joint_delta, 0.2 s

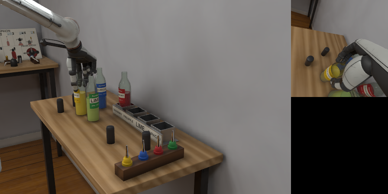R joints -9 6 114 28 42 -77, 579 185 143, -1 0 -100, 67 74 0, 59, tips 22 25 177, 33 105 178, 9 106 178, -14 58 94, -30 56 84. Torso joints 519. Base. Camera 91 -1099 507, 53 80 -30, 83 -55 -1

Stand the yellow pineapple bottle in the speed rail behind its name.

R500502505510492493492t500504500i500496500m500495500r500500500l500500500 B500500500
